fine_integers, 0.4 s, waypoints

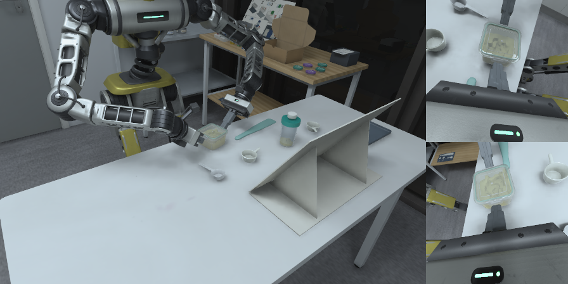R 396 17 47, -19 74 -64, 97 24 0, 0. L 363 144 45, 19 -74 -64, -97 -25 0, 0. Base. Camera 1120 -458 602, -68 50 -55, 57 82 4
39607,1668,4689,-14569,-18636,-6757,0,36325,14364,4494,19384,-15088,9019,0,0,0,0

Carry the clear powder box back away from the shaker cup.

41932,-4927,10120,-16835,-17169,-7801,71,36310,14359,7854,19559,-15212,8806,1,-17,-6,2
